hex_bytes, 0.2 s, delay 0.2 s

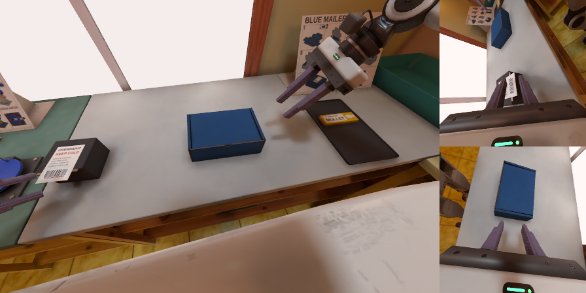R 196 284 356, -51 86 4, -15 -14 98, 50. L -432 326 123, 57 51 65, 9 75 -66, 35. Base. Head -14 54. Camera 430, 0 81 59, 100 0 0

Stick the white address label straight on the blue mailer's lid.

8008008008008008009B9800800800800800800BA7800800800800800
